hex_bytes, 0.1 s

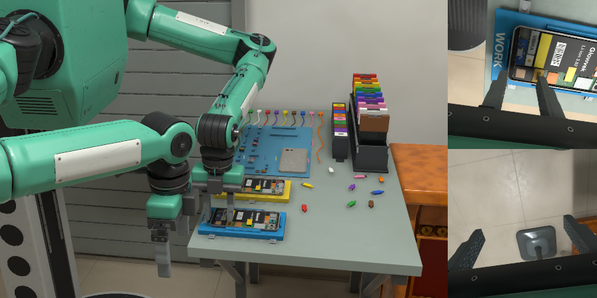R -100 518 732, 0 100 0, 18 0 98, 110. L -29 622 1008, -1 100 0, 98 1 -18, 40. Base. Camera 666, -1 41 91, 100 3 0

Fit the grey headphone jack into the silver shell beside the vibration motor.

80080080080080080000084280A7D87F480582BD3C800800800
